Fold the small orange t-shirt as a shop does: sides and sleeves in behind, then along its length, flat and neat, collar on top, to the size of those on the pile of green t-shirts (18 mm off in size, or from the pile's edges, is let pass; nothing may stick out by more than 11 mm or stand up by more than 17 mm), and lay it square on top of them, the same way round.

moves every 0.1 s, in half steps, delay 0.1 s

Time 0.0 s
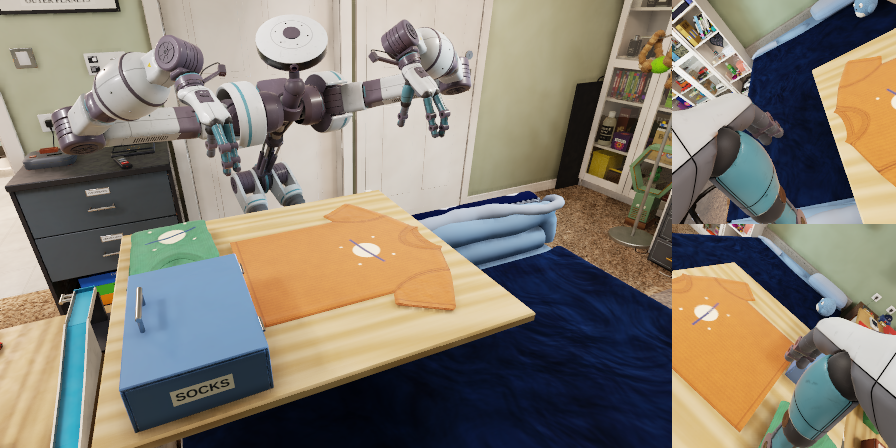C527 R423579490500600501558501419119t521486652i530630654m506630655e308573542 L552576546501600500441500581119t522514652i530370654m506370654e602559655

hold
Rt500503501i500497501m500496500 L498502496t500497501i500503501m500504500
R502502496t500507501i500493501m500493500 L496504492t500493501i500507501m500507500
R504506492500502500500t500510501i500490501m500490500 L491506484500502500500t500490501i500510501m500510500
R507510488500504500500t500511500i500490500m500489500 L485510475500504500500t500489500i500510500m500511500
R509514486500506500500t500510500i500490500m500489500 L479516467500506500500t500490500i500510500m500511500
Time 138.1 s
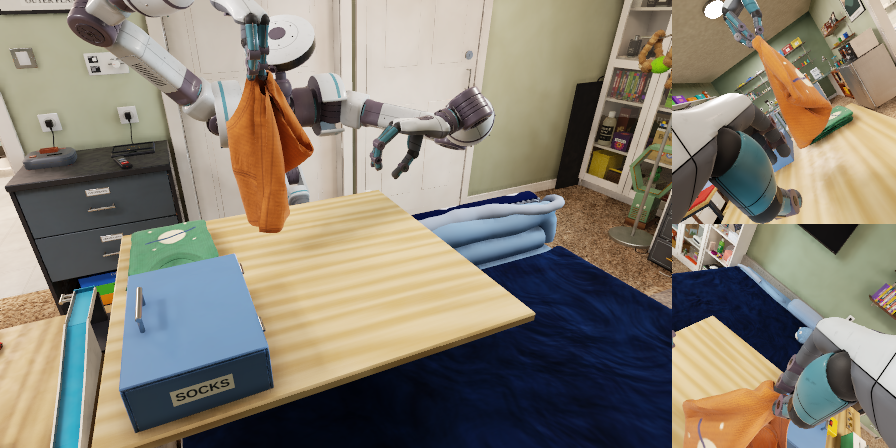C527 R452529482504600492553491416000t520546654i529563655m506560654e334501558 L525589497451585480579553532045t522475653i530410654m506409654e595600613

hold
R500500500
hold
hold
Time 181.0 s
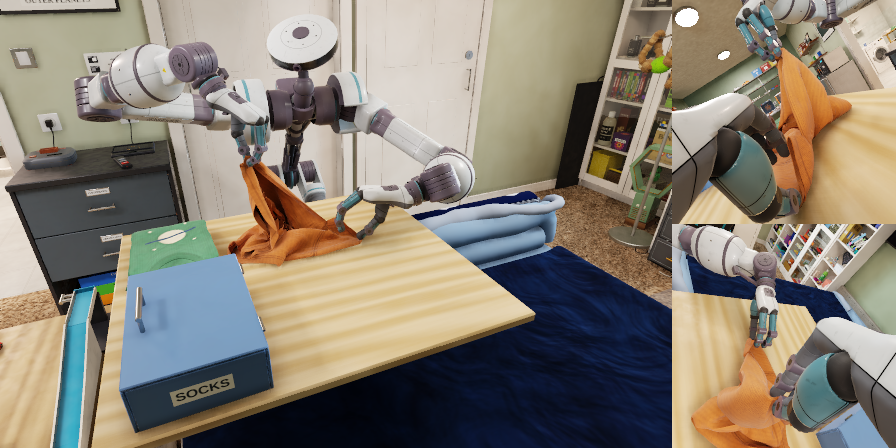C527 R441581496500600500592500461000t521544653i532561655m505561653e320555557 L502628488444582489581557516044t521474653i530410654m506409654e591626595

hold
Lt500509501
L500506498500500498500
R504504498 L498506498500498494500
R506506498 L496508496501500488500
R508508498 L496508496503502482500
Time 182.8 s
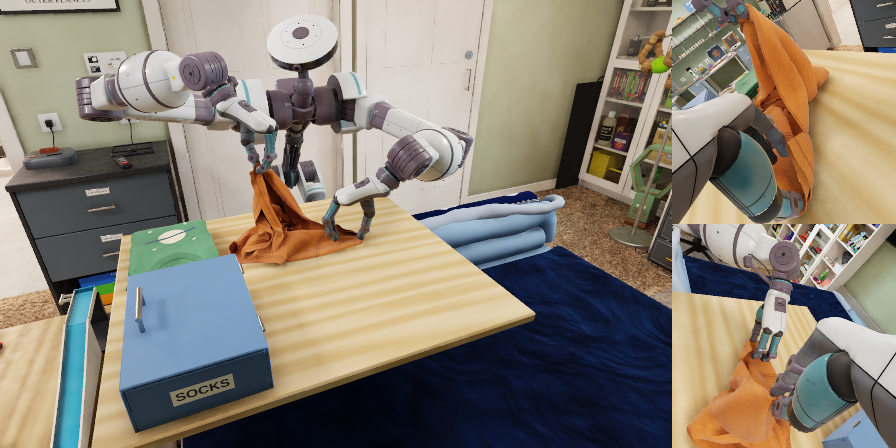C527 R447586495500600500592499460000t521544653i532561654m505561653e323555554 L500631487487599498598513514048t521478654i530410654m506409654e586604582

R506506496 L496512498503502484500t500493499i500502500m500501500
R504506498 L498510500501502488500t501489499i500505500m500503500
hold
R502502500 Lm500503500
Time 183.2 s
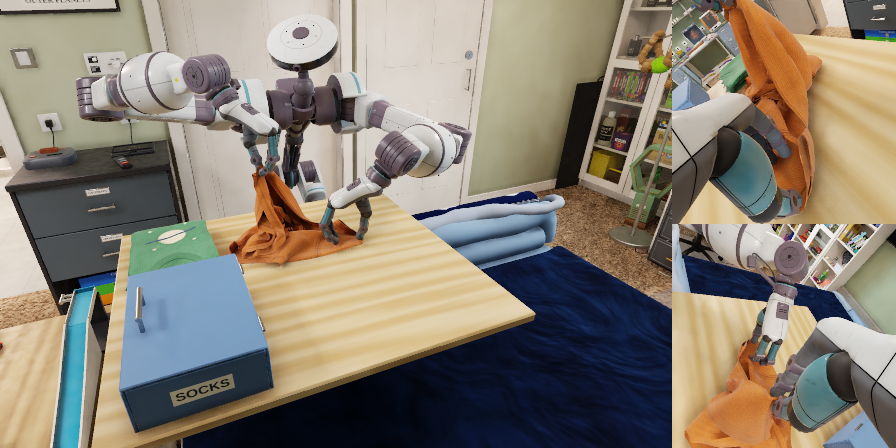C527 R448588495501600500592499460000t521544653i532561654m505561653e323554553 L499632487499600500599501512042t521473653i530412654m506410654e584599579

Lt500498500m500502500
Lm500502500
Lt500501500
L500506498
hold
Lt500501500
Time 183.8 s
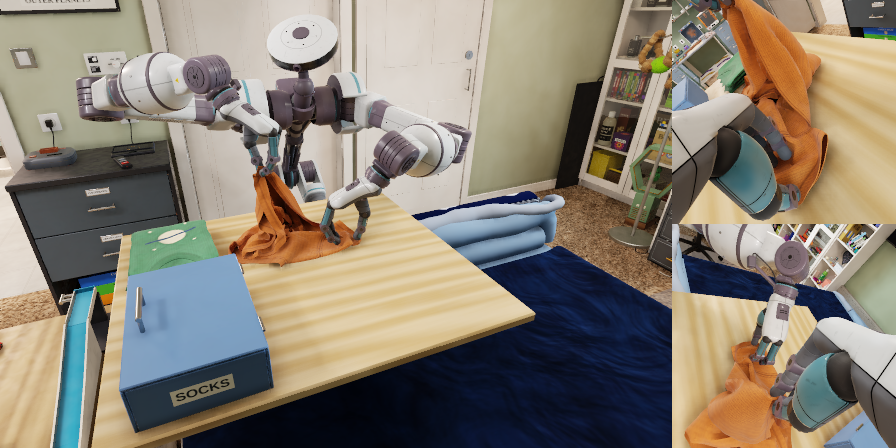C527 R449588495501600500592499460000t521544653i532561654m505561653e323554553 L499632487500600499599500512034t522469653i530414654m506414654e583599579

R500500498502500500500 L502508500
Li500499500
hold
hold
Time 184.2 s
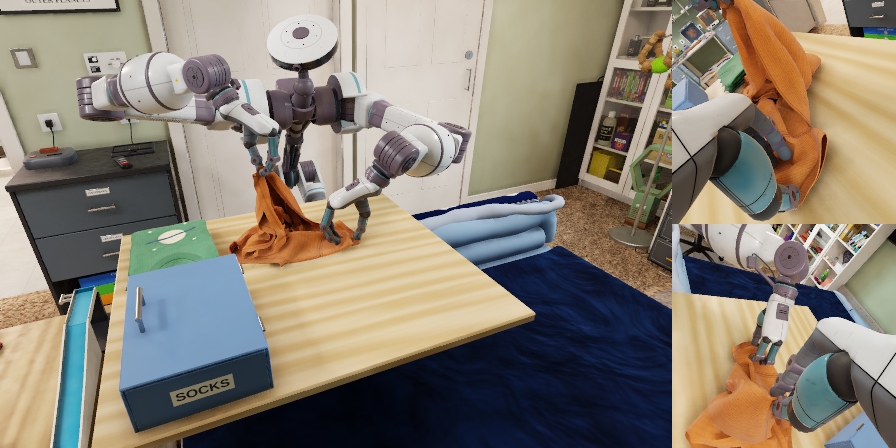C527 R449588495501600500592500460000t521544653i532561654m505561653e324554553 L499632487500600499599500512035t522469653i530414654m506414654e583599579

Lt500502501
hold
Lt500496500i500504500m500502500
Lt501486497i499510498m500505499
Lt502476493i499516496m500508497
Lt502476493i500515496m500509498
Lt501484495i500511497m500507498
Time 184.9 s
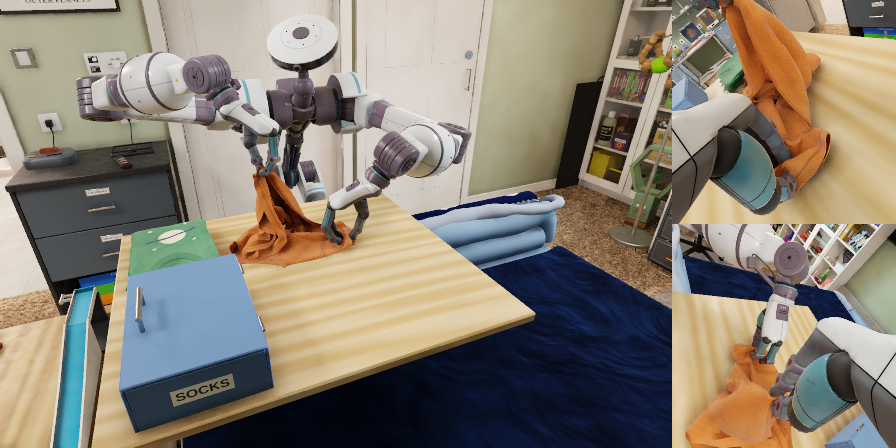C527 R449588495501600501592500460000t521544653i532561654m505561653e324554553 L499633487500600499599500512008t523452649i529426651m506421652e583599579

L502504500i500507498m500505499
L502506500t501490497i500509498m500505500
L500506500t501489497i500510498
Lt501488496i500511497m500504500
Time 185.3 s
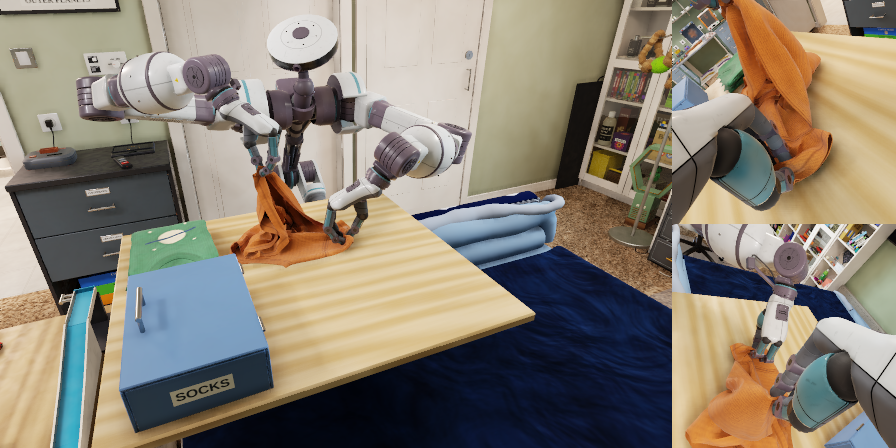C527 R449588495501600500592500460000t521544653i532561654m505561653e324554553 L499633487500600499599501512000t524448648i530428652m506428651e583600579

L500508500t501486495i500513496m500505499
Li499514496
Lt500485495m500504499
Li499515495m500504499
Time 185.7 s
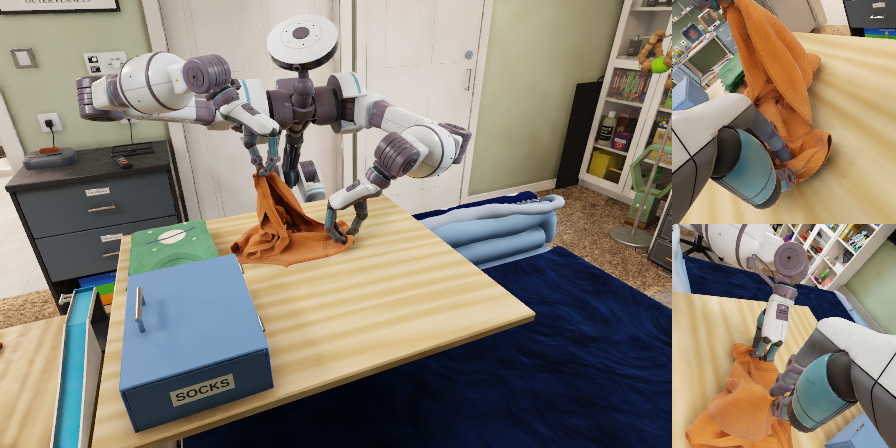C527 R449588495501600500592500460000t521544653i532561654m505561653e324554553 L499633487499600499599501512000t524449649i530428653m506431651e583600579

Lt501483494
L500508498i500516494m501504499
Lt501482493m501504499
hold
Li500517494m500505498
hold
hold
L500508500t501481492
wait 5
L502504500
R500498500 L502498500502498500500
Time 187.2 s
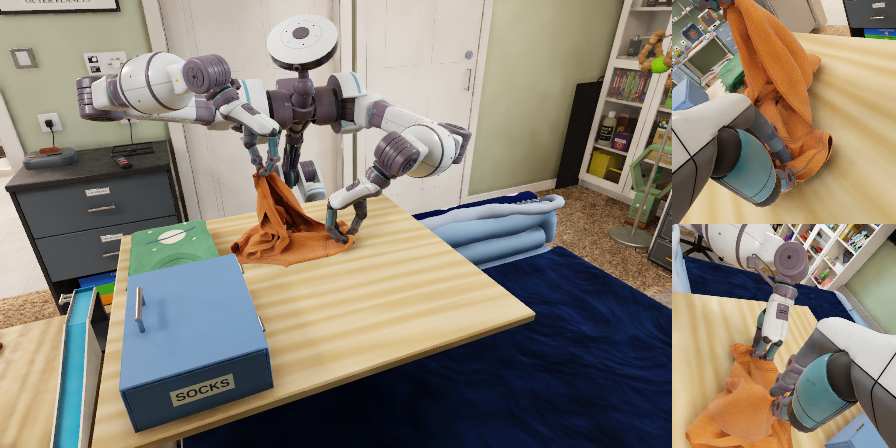C527 R449588495501600500592500460000t521544653i532561654m505561653e324554553 L499632487499600499599501512000t524449650i530429654m506433652e583600579

R500496498500502500500 L502490500502496500500i500517493
R500494498 L502480500500494500500
R498492498498502498500 L504470502500492502500i499518493
R498488500498502498500 L506462502500490502500
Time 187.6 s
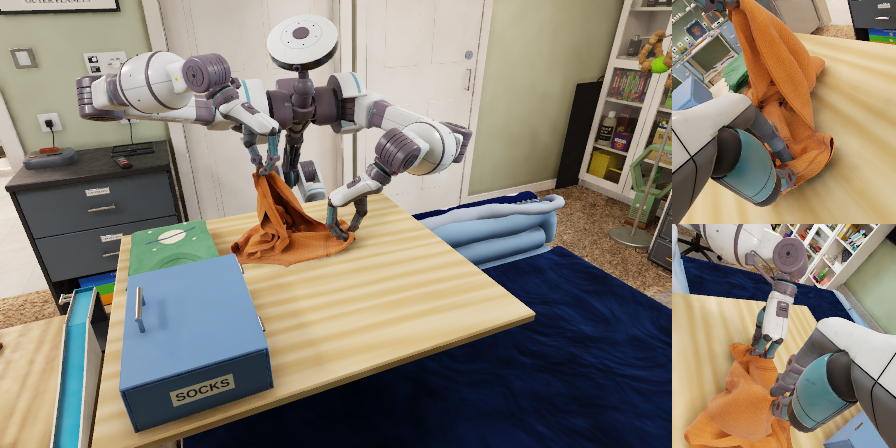C527 R449587495501600500591500460000t521544653i532561654m505561653e324554553 L500630487499600500599501516000t524448650i531428654m506434652e584599579

R498486498498502498500 L506454502500488502500
R500484496498504498500 L506448502498488502500e514470509
R500484496e500500498 L508446504500486504500e517470513
R500482496500504498500 L510444504500484504500e517470513
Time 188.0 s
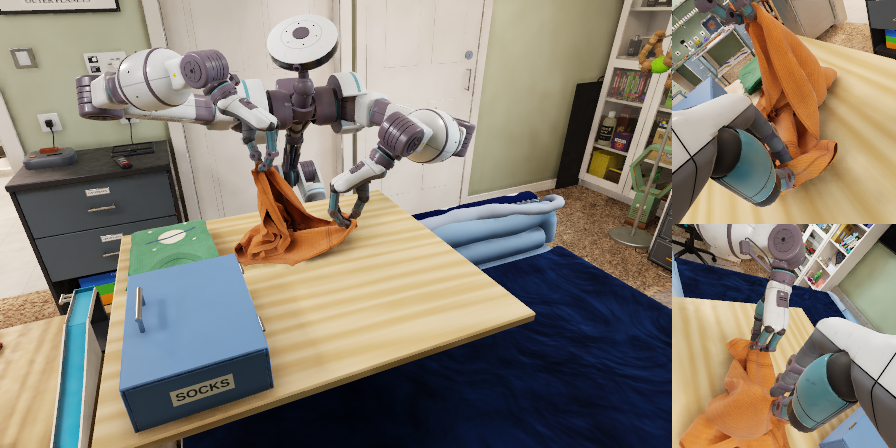C527 R448584494502600499590497458000t521544653i532561654m505561653e323554554 L501620487498600499597503524000t523449650i529428654m506434652e586595581

R500480494498504498500 L510442504500482504500
R498478494498506498500 L510440504498480504500
R498474494496508496500 L514438505496478504500m500504498
R500474492496510494500 L516438507496476504500
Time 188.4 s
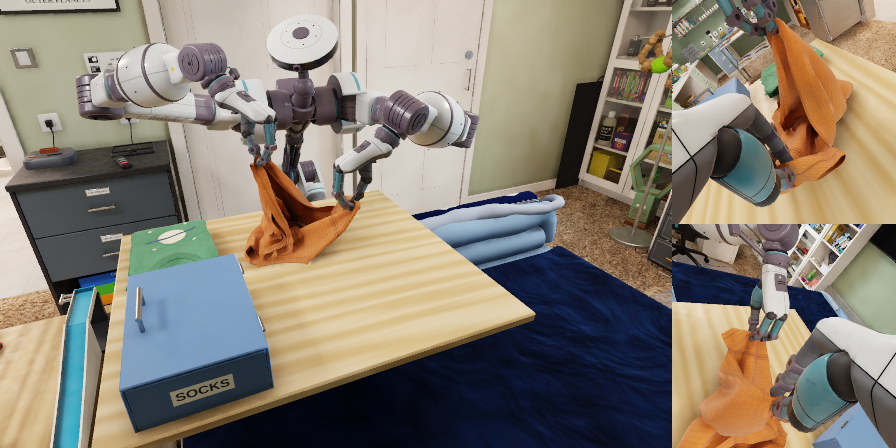C527 R448579493504600498589496454000t521544653i532561654m505561653e323553554 L503607488495600498593506537000t523448650i529428654m506434652e590589583

R500474490496510494500 L516440507496474506500e525468525
R498474490496510496500 L516440505496474506500
R500474490494510496500 L518442505496474506500
R501474488494512494500 L518442507496474504500t502481492
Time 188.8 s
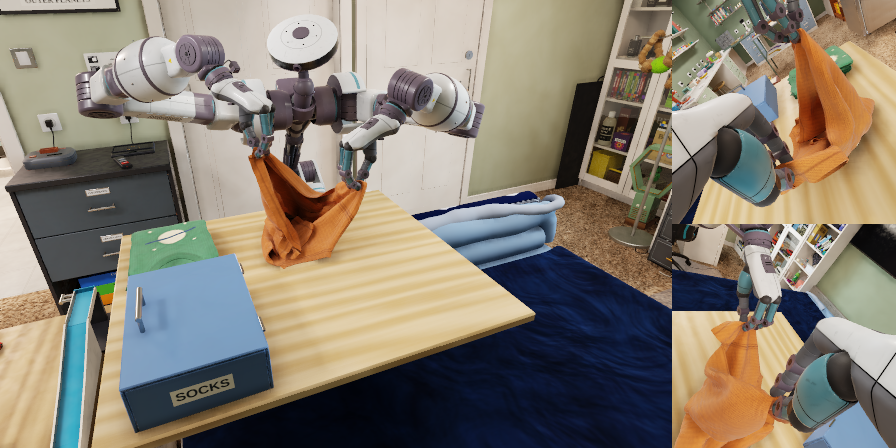C527 R448574491508600495585491448000t521544653i532561654m505561653e323552555 L506594489492599494584510554000t523448650i529428654m506434652e595582589

R501472488496512494500 L518444507496474504500
R501470486496510494500 L518444507494474504500e519468525
R501470486494510494500 L520444505494474504500e517464525
R503472486494510494500 L520444505496474504500e517464527
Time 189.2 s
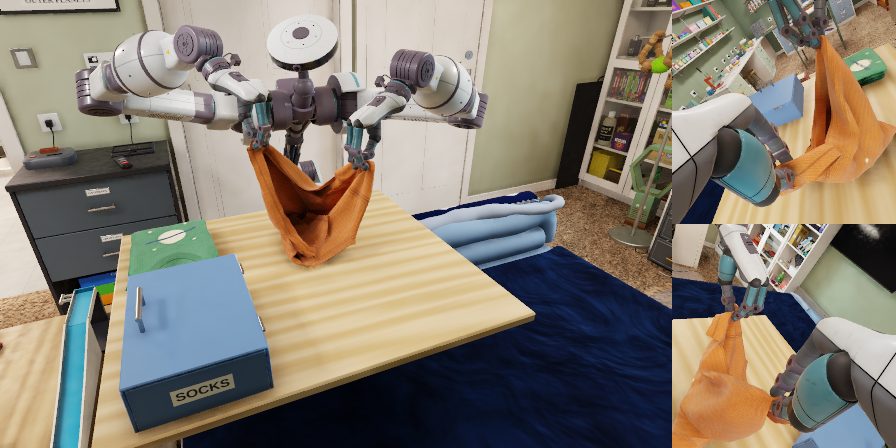C527 R449568487511599491580485442000t521544653i532561654m505561653e323550556 L510582490491599488571515568000t523448650i529428654m506434652e599576594

R503470486496510494500 L520442507496474506500
R503472486496510496500 L520444507496474506500
R503470486496512496500 L522444505496474504500
R505468486494512494500e506494496 L520444505494474504500
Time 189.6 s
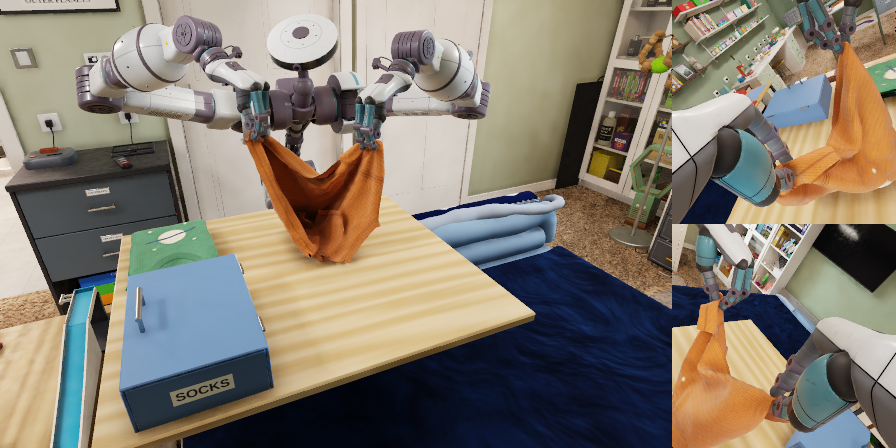C527 R449562484514598487575480437000t521544653i532561654m505561653e323548556 L514570491490598483556520580000t522448650i529428654m506434652e602569599

R503468484494510494500 L518444505494474504500
R503470484496510494500 L518444505496474504500
R505468484496510494500 L518444503496474504500e501458516
R507468486494512496500 L520442503494474502500e501460516
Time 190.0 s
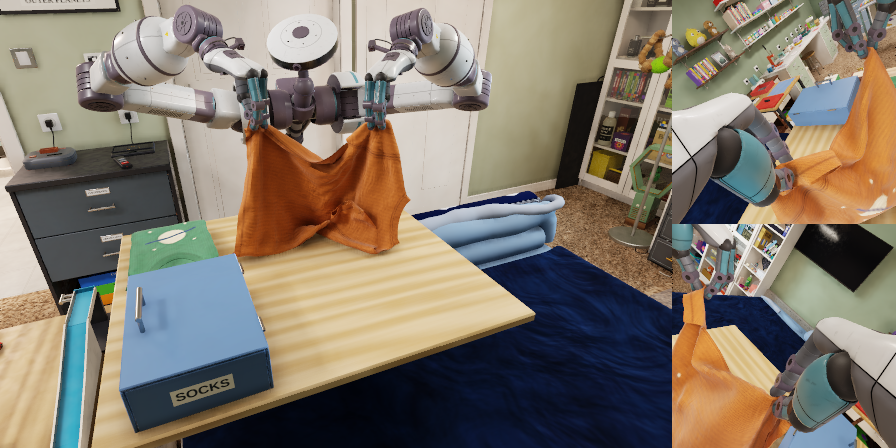C527 R450555481517597483569475431000t521545653i532561654m505561653e324546555 L518558492490597478539524589000t522448650i529429654m506434652e604563602

R507468486494512496500 L518442505494474500500e499462514
R507466486494512496500 L516440505492474500500
R505468484494512496500t504528489 L516444503492474498500
R505466484492512496500 L516442503492476498500
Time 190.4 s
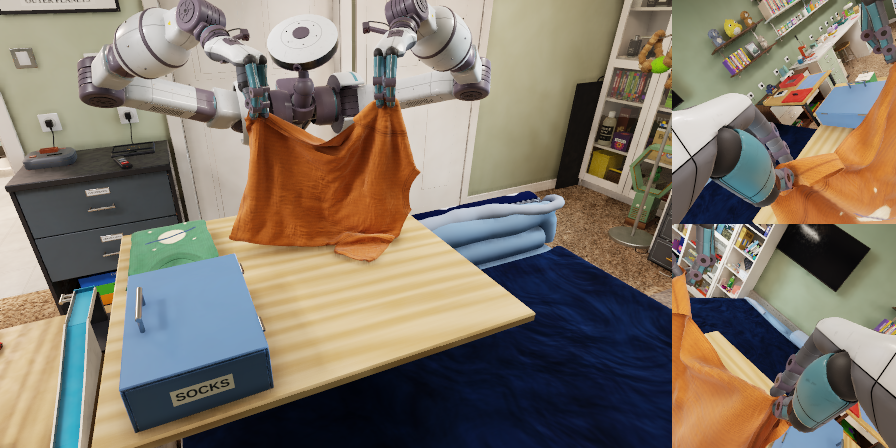C527 R452548478519596477562471427000t520545653i532561654m505561653e326543555 L522546492494596472521529593000t522448650i529429654m505434652e603554605

R507466482492510498500 L516442501494476500500
R509464482494510498500 L518442501494474500500e488454507
R509464482494512496500 L518442501492474498500e484454503
R509464484494512496500 L516442501492476498500e484460501
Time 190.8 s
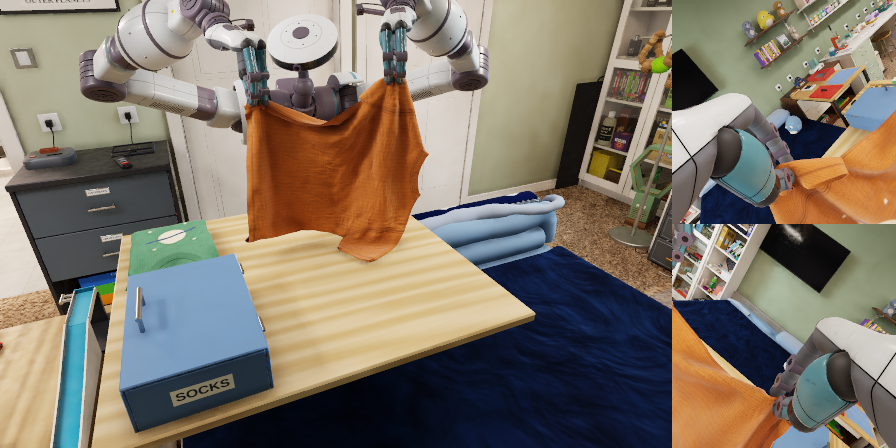C527 R453540473519594472555466424000t520545653i532561654m505561653e329539554 L527534492500594467504533594000t522448650i529429654m505434652e601546606

R507464482494512496500 L516442501492476498500e482462499
R507464480492512496500 L518442499492474498500e480460499
R509464480492512496500 L518444499494474498500e478458499
R509462480494512496500 L516444497494476500500e475470487
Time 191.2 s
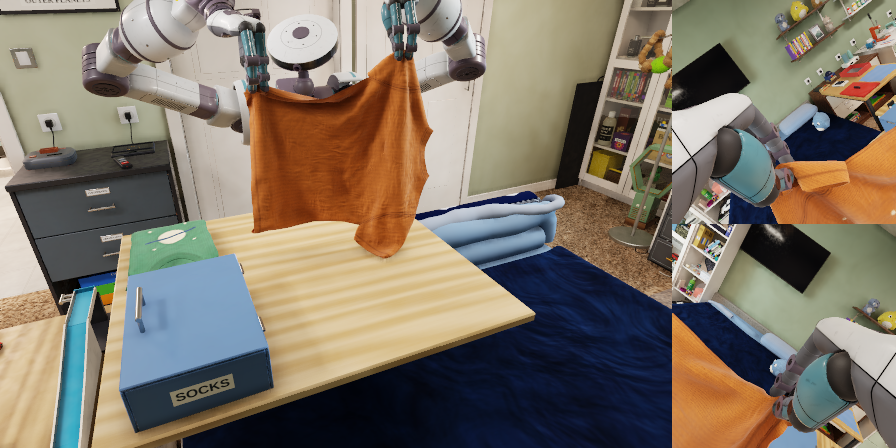C527 R455533469519592466547461421000t520545653i532561654m505561653e333535554 L531521492508592462487538592000t522448650i529429654m505433652e597538606

R509464480494510498500 L514444499492476500500e475486477
R509468482494510498500 L516450497492478498500
R507470480494510498500 L514452497494480498500
R507472484494510496500 L514456499494480498500
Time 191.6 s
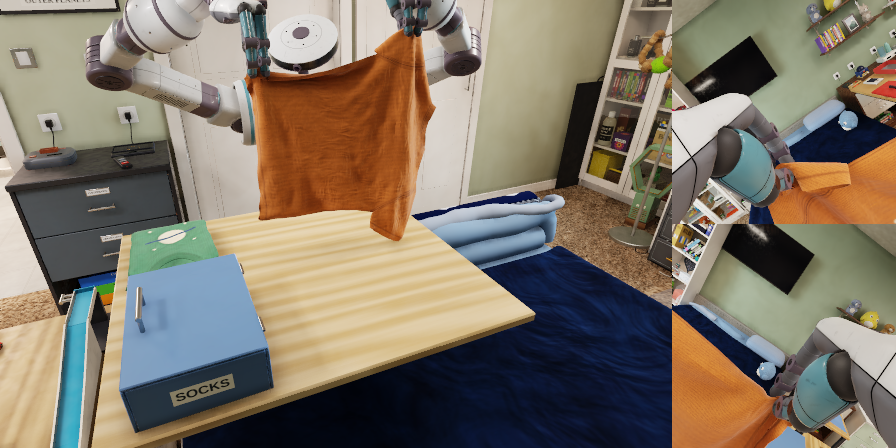C527 R457525465518590461540457419000t520545653i532561654m505561653e337530553 L534510491514590460473543586000t521448650i529429654m505433652e592533603

R507472486494508498500 L510460498494482498500
R505476488496506498500 L510466498496484498500
R504482490498506498500 L508472498496488500500
R504486490498504498500 L506478498498490500500
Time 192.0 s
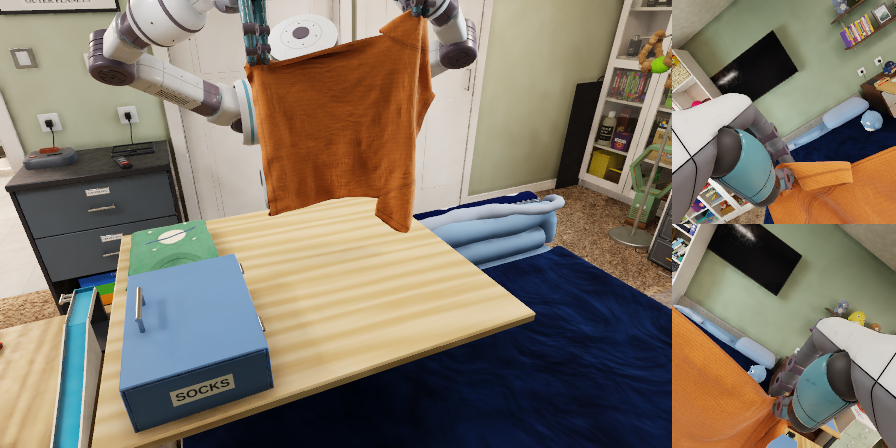C527 R458520462518589458535454418000t520545653i532561654m505561653e340527552 L537501491520589459463545581000t521448650i529429654m505433652e588527602

R502488494498504500500 L506486498498494498500
R500494496498502500500 L502490500498496498500
hold
L500498500
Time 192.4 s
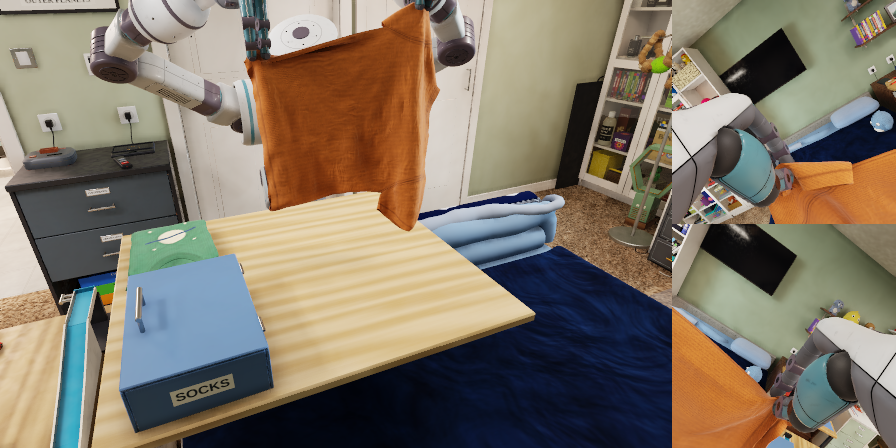C527 R458518461517588456533453418000t520545653i532561654m505561653e342525552 L538499491522588459459547579000t521448650i529429654m505433652e586525601

R500500500
hold
hold
hold
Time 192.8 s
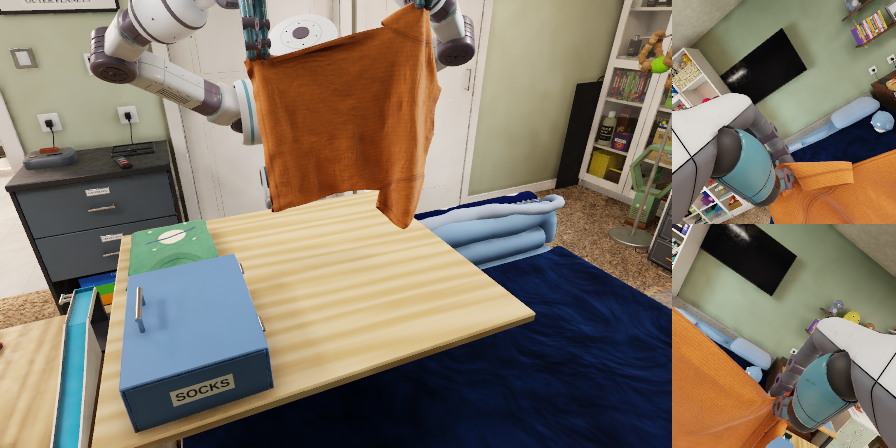C527 R458518461518588456533453418000t520545653i532561654m505561653e342525552 L538499491522588459459547579000t521448650i529429654m505433652e586525601

hold
hold
hold
hold
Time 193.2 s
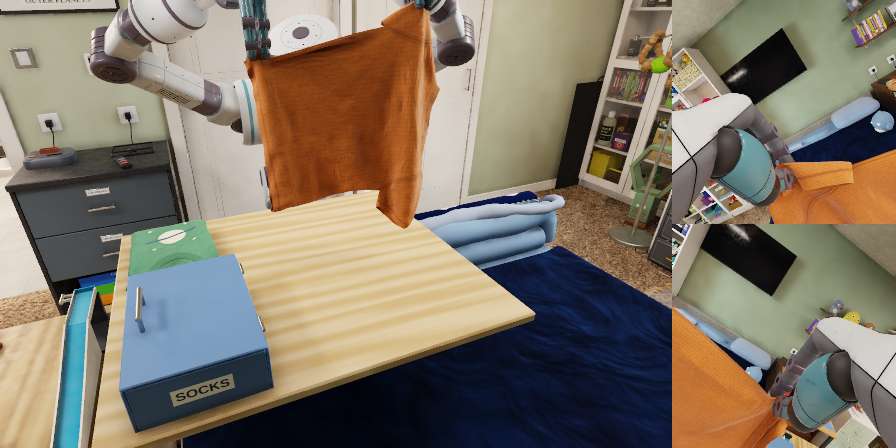C527 R458518461518588456533453418000t520545653i532561654m505561653e342525552 L538499491522588459460547579000t521448650i529429654m505433652e586525601

hold
hold
hold
hold
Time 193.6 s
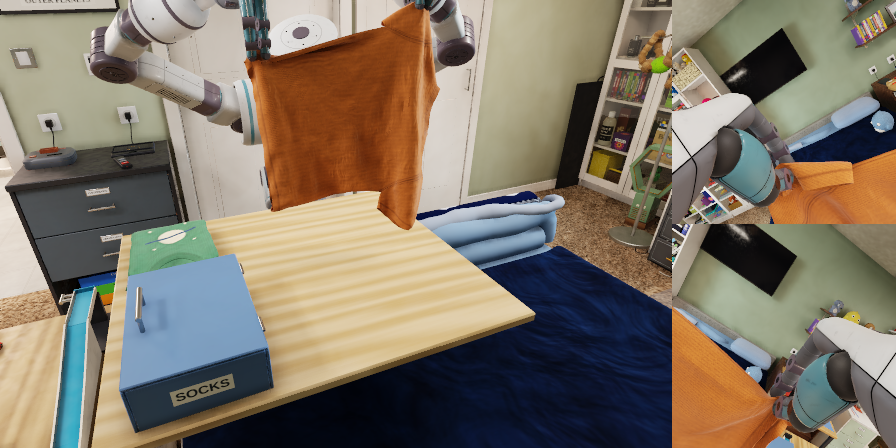C527 R459518461518588456533453418000t520545653i532561654m505561653e342525552 L538499491522588459459547579000t521448650i529429654m505433652e586525601

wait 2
R502500496 L502500498
R502500492 L504500492
R505502484498500500500e508504490 L507500484498500500500
R509502476e511506486 L509502478e497512486
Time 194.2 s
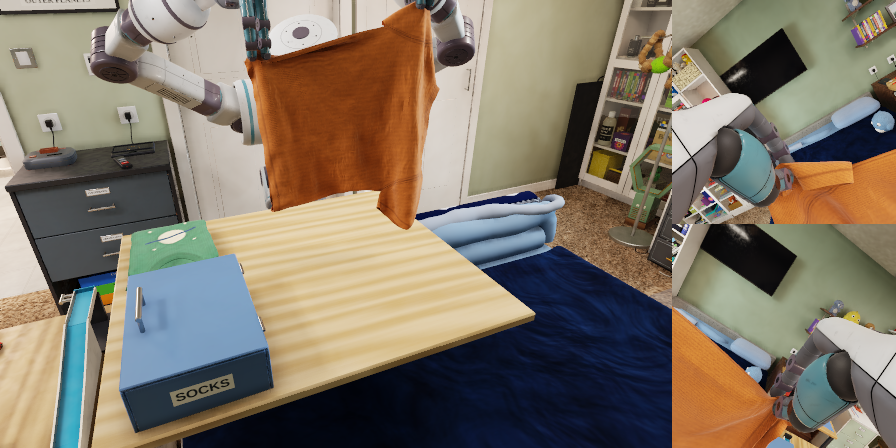C527 R459518460518588456533453418000t520545653i532561654m505561653e343525552 L538499490522588459459547579000t521448650i529429654m505433652e586525601

R512504466496500498500 L511504472496500498500e495524474
R514506461496500498500 L516506465496500498500
R514508457496500498500 L518508459494498498500
R514506455494500498500 L520508459494498498500
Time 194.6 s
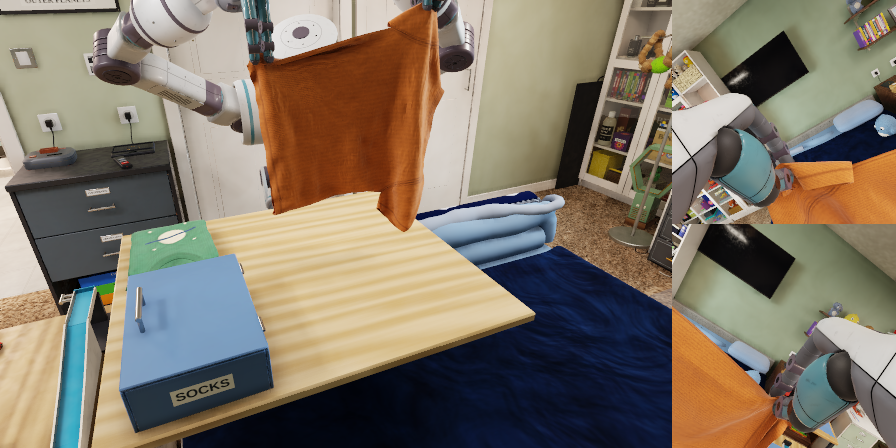C527 R462519452519587454532451419000t520545653i532561654m505561653e345526549 L541499483523587457460549577000t521448650i529429654m505433652e585529597

R514510455494500498500 L520510459494500498500
R516512453494502498500 L520510457494500498500
R518512451492502498500 L518514453494500498500e496510490
R516514451492500498500 L520516453494500496500
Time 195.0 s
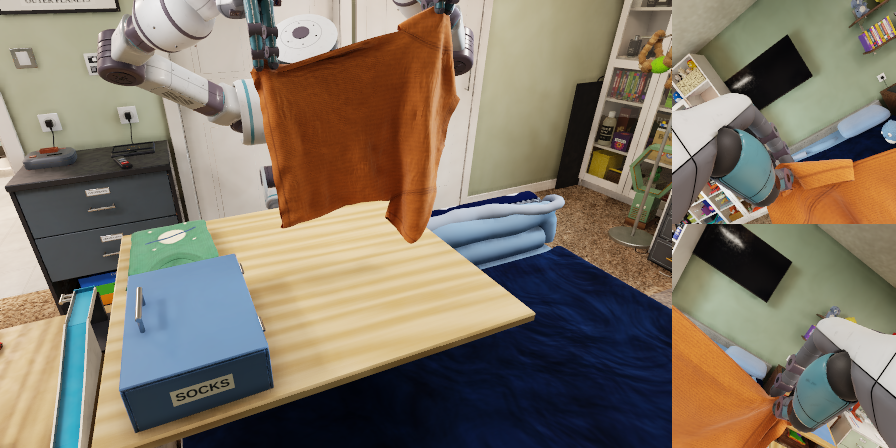C527 R465521442519585451531447421000t520545653i532561654m505561653e350527545 L545501474524585454460552575000t521448650i529429654m505433652e584532594

R516516451494500498500e521514479 L518514455492500496500
R516514451494500498500e523514479 L518516453492500498500
R518518447494500498500e527514477 L520516449492500498500
R521518445492500498500 L525520445494500498500
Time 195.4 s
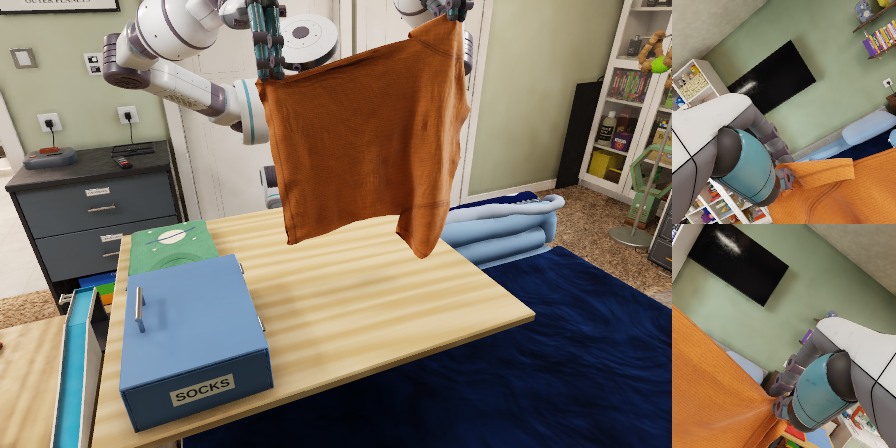C527 R469524431521583448531444423000t520545653i532561654m505561653e355529541 L549505464526583450461556573000t521448650i529429654m505433652e583534591

R521522445492500498500 L522522447494500498500
R516526453494500498500 L520526453494500498500
R511530468496500498500 L511528468494500498500
R505532486496500498500 L505530488e512518503
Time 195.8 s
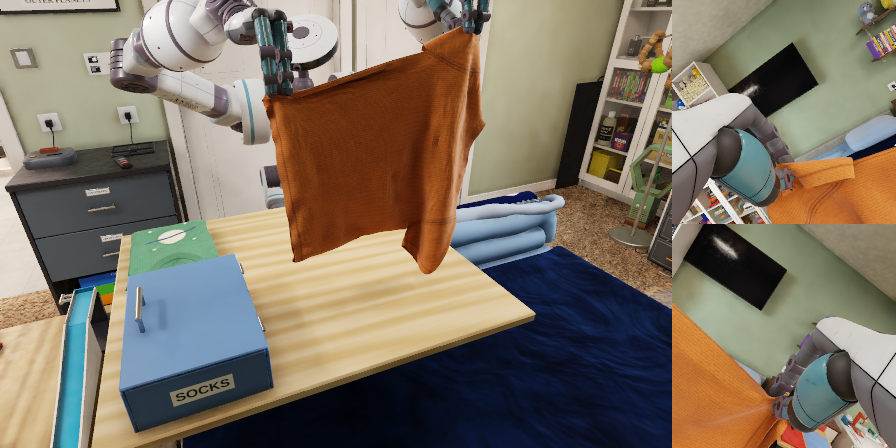C527 R473529421522580445530440425000t520545653i532561654m505561653e361531536 L554510453528581448462559571000t521448650i529429654m505433652e581539587

R496540506 L498538510e520514509
R491544520502500500500 L493546524502500500500
R489544528504500502500 L489548532504500502500
R489546530506500502500 L488544534506500502500
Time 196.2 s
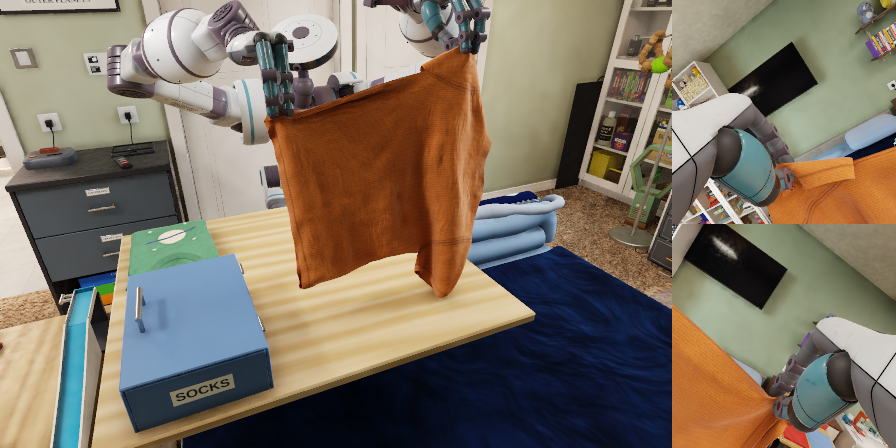C527 R472537422522580445530440426000t520545653i532561654m505561653e359534536 L553519455528580447462560571000t521448650i529429654m505433652e585543588

R487542531 L486540535506500502500
R486538535506500502500e472518507 L484536537506500502500
R484534537 L482534541506500502500
R484534539506500502500 L482532543506500502500e521506521
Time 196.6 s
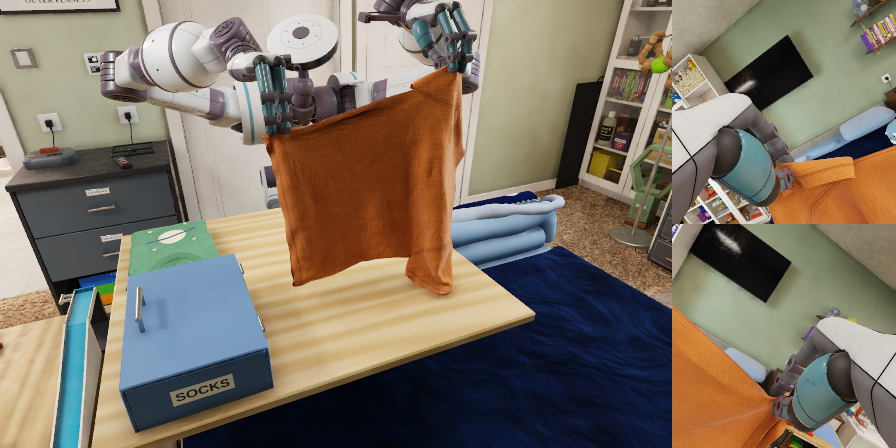C527 R469546429521582447530443424000t520545653i532561654m505561653e353538538 L550527463527582450462557573000t521448650i529429654m505433652e590547591

R482532541506500502500 L484532545506500504500e521506521
R484532543506500502500 L484530545e517506517
R484532541506500502500 L484530543506498502500
R484534541506500502500 L482532541506500502500
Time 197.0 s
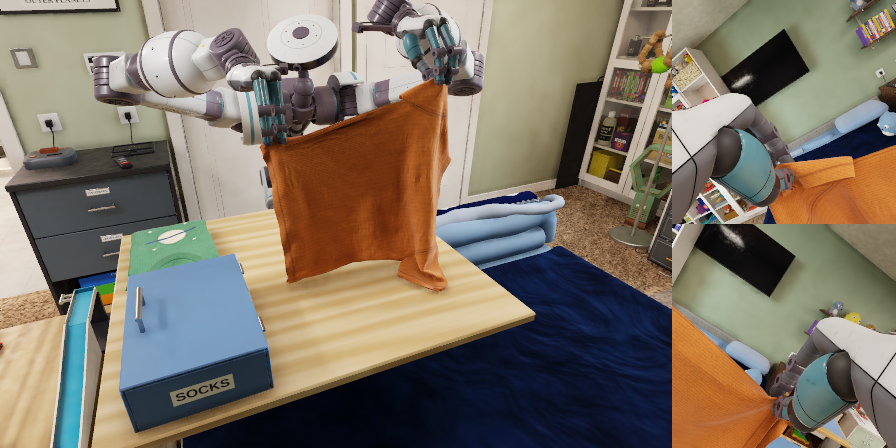C527 R466553438520584450531446422000t520545653i532561654m505561653e346540540 L546534472525584452461554574000t521448650i529429654m505433652e594549595

R482532539506500502500 L482532541506500502500
R484532539506500502500 L484534543506500502500
R486530539506500502500 L484532543506500502500e513506515
R484532539506500502500 L484530543506500504500e511502515
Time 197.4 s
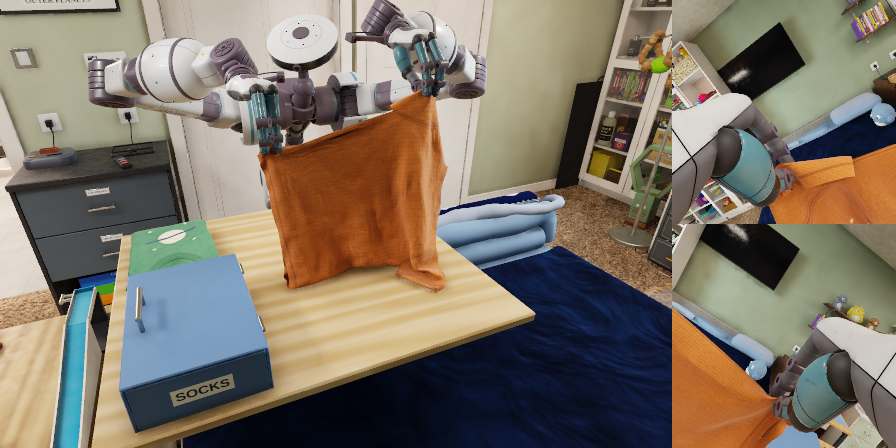C527 R462560447519586453531449420000t520545653i532561654m505561653e340543543 L542541481524586455460551576000t521448650i529429654m505433652e597552598

R482532539506500502500 L484530541506500504500e511506513
R484532539506500502500 L482530541506500502500e511506513
R484534539506500502500 L484530541506500502500e509494516
R484534539506500502500 L484532543506498502500e511494519
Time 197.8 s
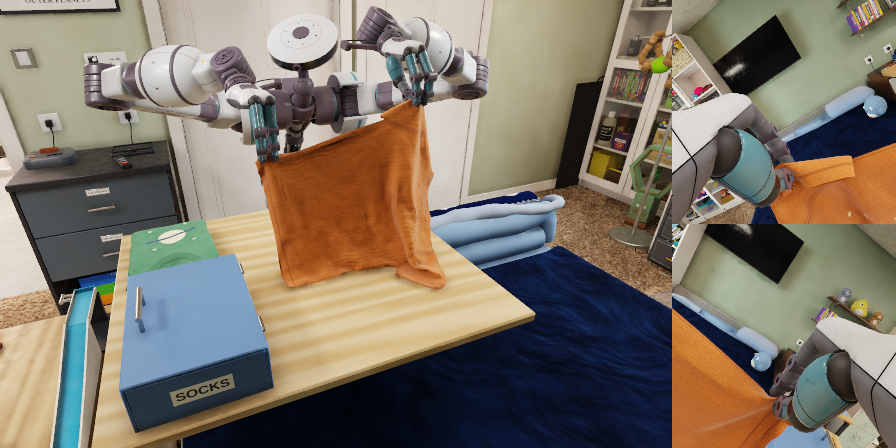C527 R459567455518588456532452418000t520545653i532561654m505561653e335545547 L538548490522588457459548578000t521448650i529429654m505433652e600553601

R484530539506500502500 L484530543506500502500e509500514
R484532539506500504500 L482530543506500502500e509502512
R484532539 L484532543508500502500
R484532539506500502500 L484532543506500502500
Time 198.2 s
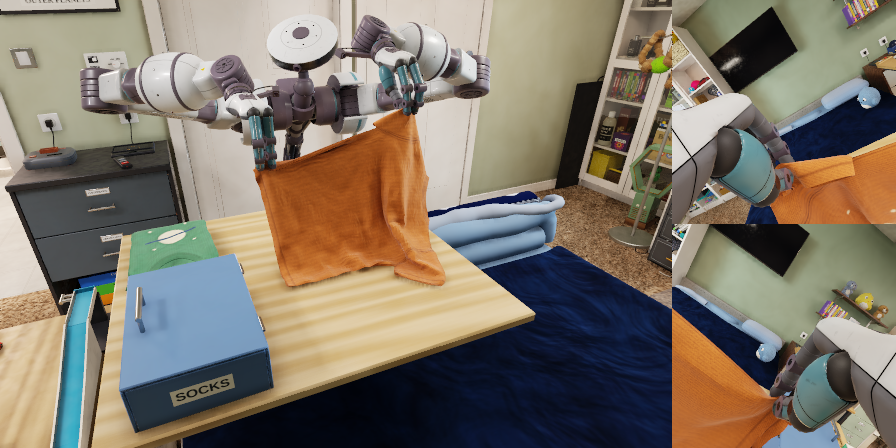C527 R455574464516590459533456417000t520545653i532561654m505561653e330548549 L535554500521590460458545579000t521448650i529429654m505433652e603553605

R484532541506500502500 L482532541506500502500
R484530539506500502500e479518513 L482530541506500502500
R484532539506500502500e477522513 L484532541506500504500
R484534539506500502500 L484532541506500504500
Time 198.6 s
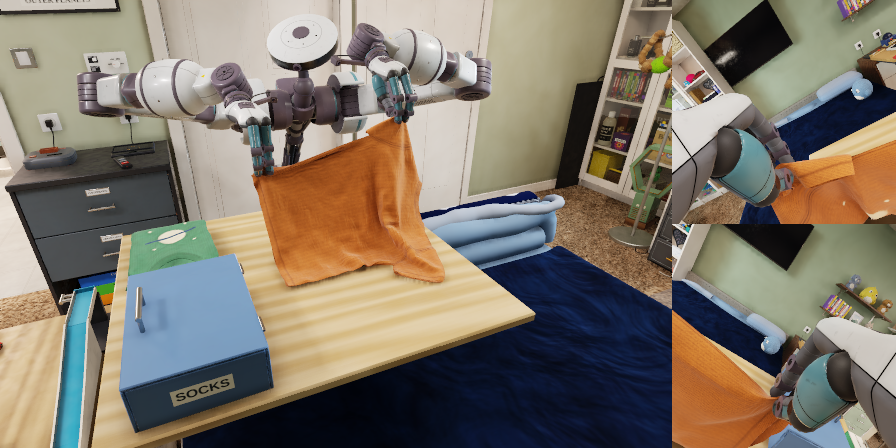C527 R452581473515591462533459415000t520545653i532561654m505561653e325551553 L531561509519591464457541581000t521448650i529429654m505433652e605555606

R484532539506500502500 L484530541506498502500
R484532539506500502500 L482530543506498502500e506502506
R482532539506500502500 L482530541506500502500e506500508
R484532539506500502500 L484530541508500502500
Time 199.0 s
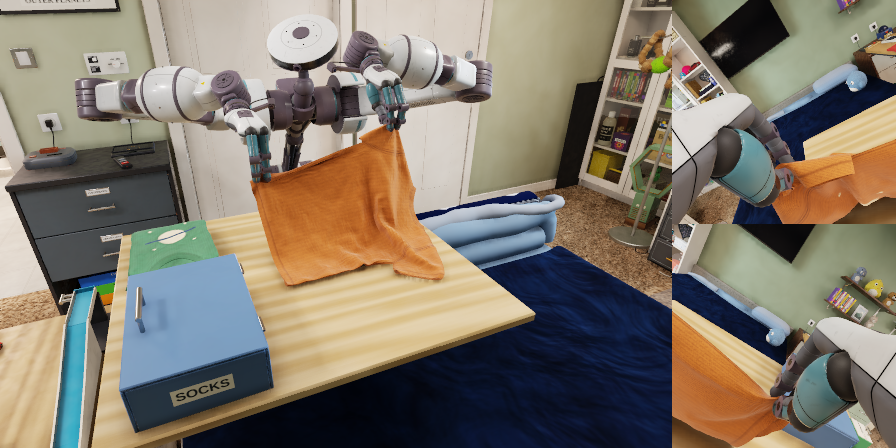C527 R449588481514593465534462414000t520545653i532561654m505561653e321555556 L528568518517593467456537582000t521448650i529429654m505433652e606557608

R486530537506500502500 L484530541
R486532535506500502500 L484530539506500502500
R486528533506500502500 L486528535506500502500e502488510
R487524531 L487524531506500502500e505486512
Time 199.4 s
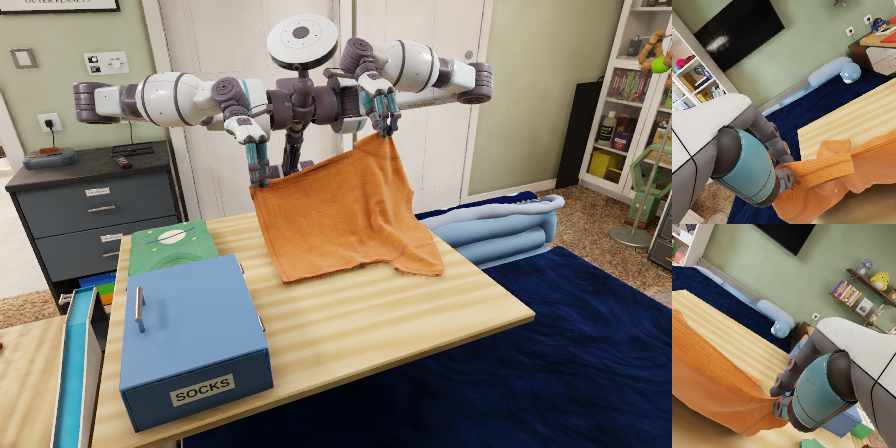C527 R445594489513594468534466412000t520545653i532561654m505561653e317558559 L524575526515594470456534583000t521448650i529429654m505433652e607559609

R489520528504500502500 L489518528e500486508
R491516522 L491516524504500502500e500482510
R493512514 L495512516e503480514
R498508508 L496508510e502484510
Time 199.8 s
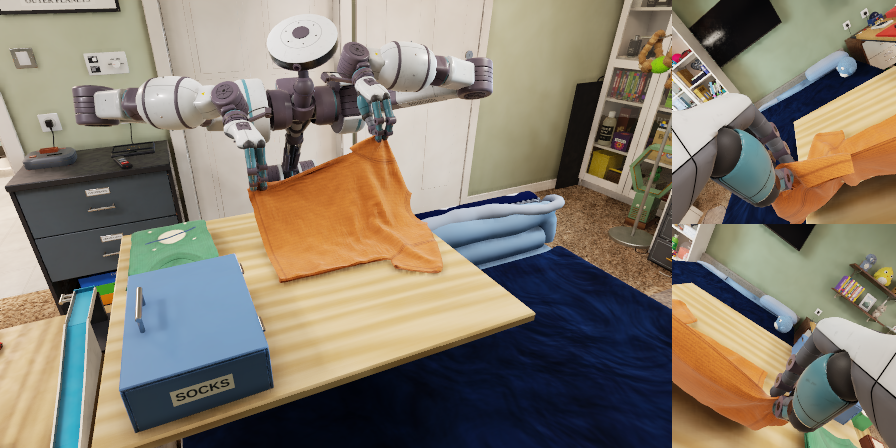C527 R443598495512595470535468412000t520545653i532561654m505561653e314561562 L522579532514595472455531584000t521448650i529429654m505433652e608555611

R500504504 Le498488504
hold
R498502500502500500500
hold
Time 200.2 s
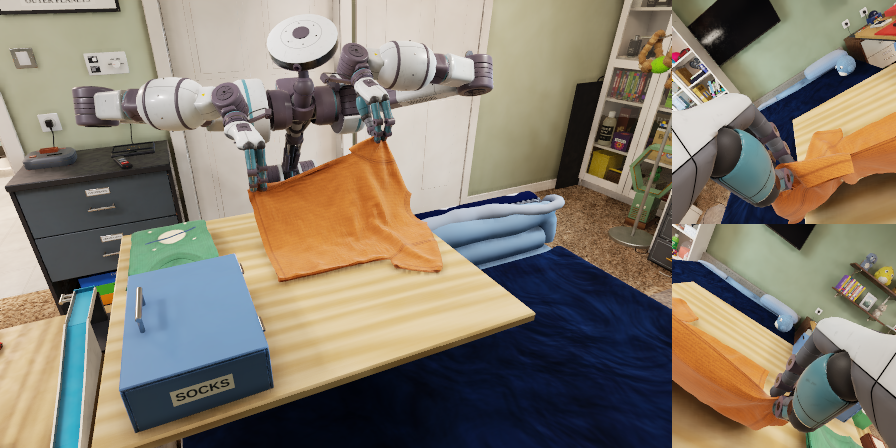C527 R443599496512595471535468412000t520545653i532561654m505561653e314561562 L521579533514595473455531584000t521448650i529429654m505433652e608553613

hold
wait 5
R500502502 L500504502
R500508506502500502500 L500508504502500500500
R498516510 L498514508
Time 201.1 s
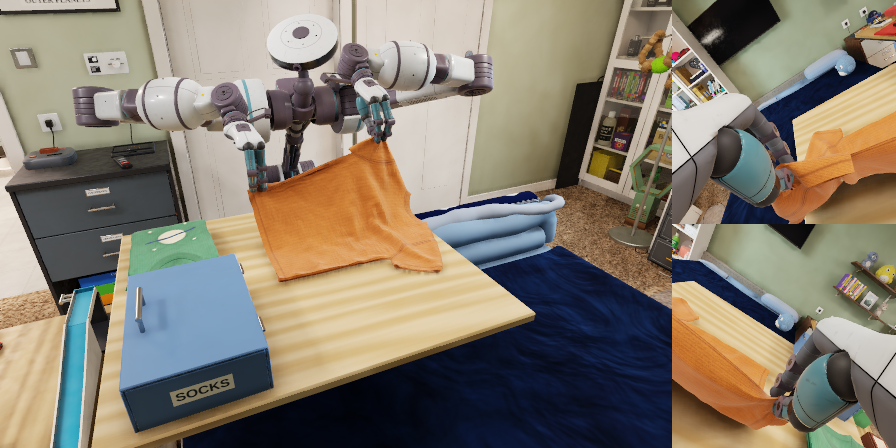C527 R443599496512595471535469412000t520545653i532561654m505561653e314561562 L521580533514595473455531584000t521448650i529429654m505433652e608553613

R495522514504500502500 L498522510502500500500
R493528518506500502500 L496530510504500502500
R493534518506498502500 L496534510
R493538518508498502500 L498538508504500502500
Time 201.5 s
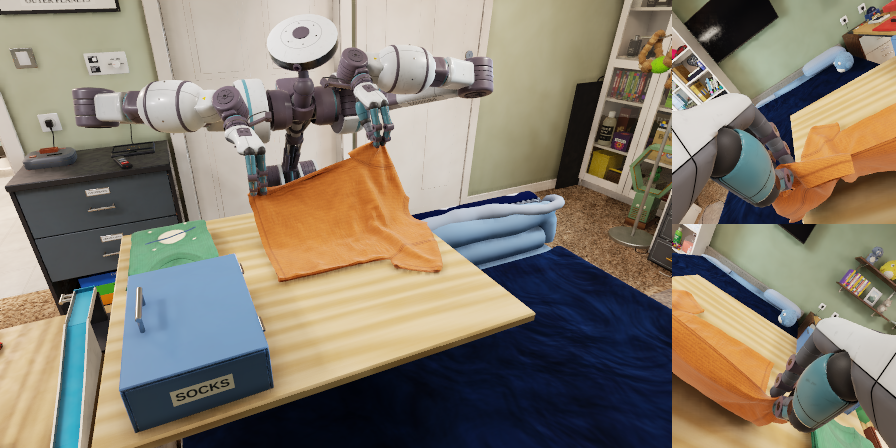C527 R442604499510596474535472411000t520545653i532561654m505561653e313562563 L521584535514596474455529585000t521448650i529429654m505433652e608555612

R493540518508500504500 L500542506504500502500e504518500
R495540514508500504500 L500544502506500502500e504514500
R498540510508500504500 L502542498506500502500
R498538508508500502500e504512494 L502544494508500502500
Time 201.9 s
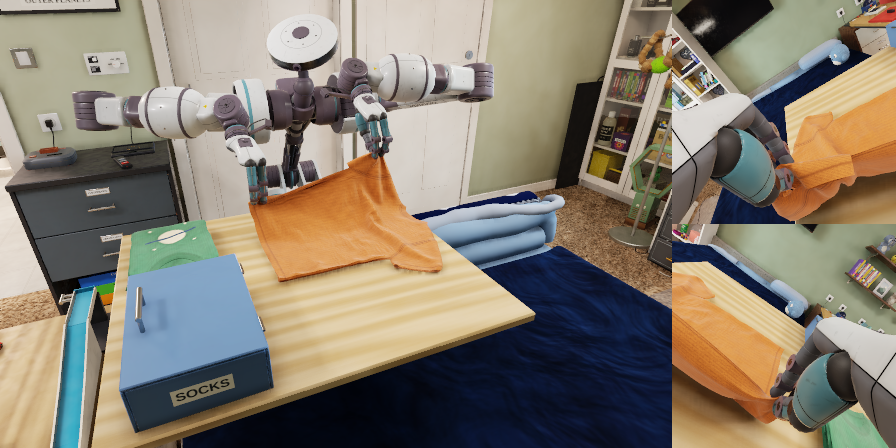C527 R441612503508597479536477410000t520545653i532561654m505561653e312564563 L520593536512597477455526585000t521448650i529429654m505433652e609559612

R498538508508500502500 L503544488508500504500
R498534504508500502500 L505540484506500504500
R500526502506500502500 L507534482506500504500
R502522500506500502500 L509532478506500504500
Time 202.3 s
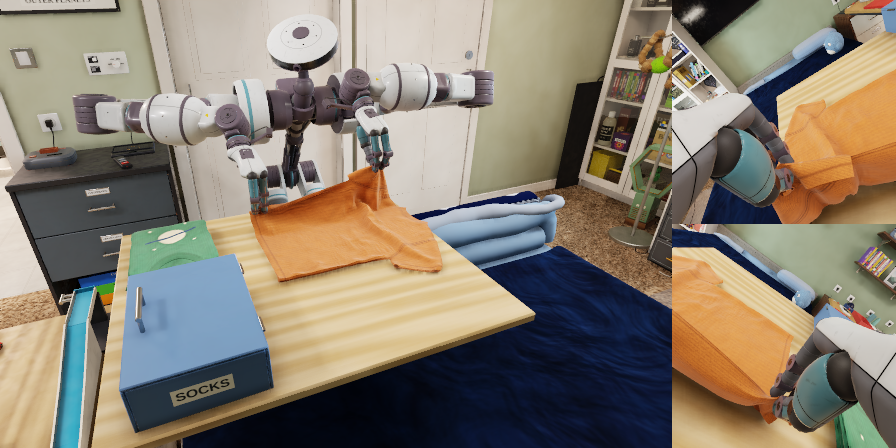C527 R440620504506599484537483409000t520545653i532561654m505561653e313566562 L521602534510598482454520587000t521448650i529429654m505433652e609564611

R502516496506500502500 L511528472506500502500
R502514494504500502500 L514524467506500502500e498510496
R504512492504500502500 L514522461504500504500e502508500
R504510492504500502500 L514522459504500504500
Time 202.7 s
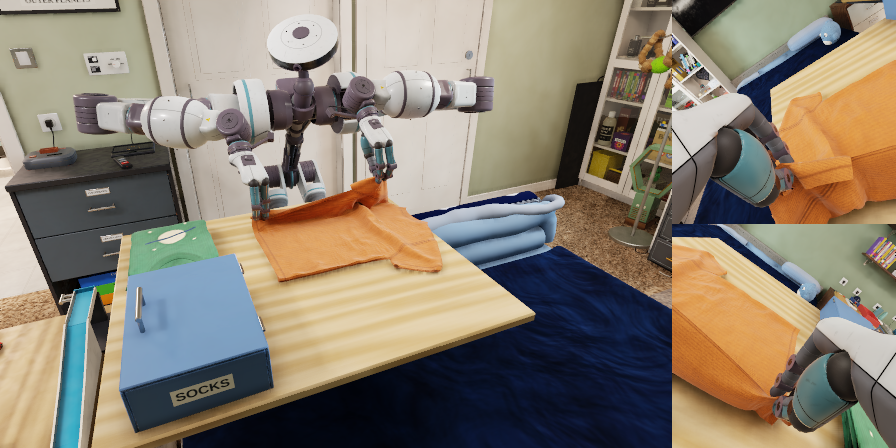C527 R440624504505599488537487408000t520545653i532561654m505561653e314566560 L523608528508599487454515587000t521448650i529429654m505433652e610568610

R504510492506500502500 L516522461506500502500
R504510490 L514524463506500502500
R502510490504500502500 L512526464504500504500
R502508492504500502500 L511528468504500504500
